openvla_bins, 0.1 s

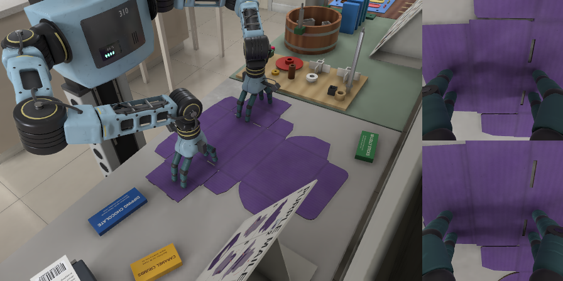R -46 78 910, 8 73 67, 68 -53 50, 111, tips 19 -64 131, 19 64 131, -19 64 131, -19 -64 131. L 151 -115 1096, 8 73 68, -68 53 -50, 112, tips 19 64 131, 19 -64 131, -19 -64 131, -19 64 131. Base. Camera 1486, -8 -73 -67

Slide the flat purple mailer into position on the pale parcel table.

128 128 128 128 128 128 254 128 128 128 128 128 128 128 128 128 128 128 128 128 129 128 128 128 128 255 128 128 128 128 128 128 128 128 128 128 128 128 128 128 128
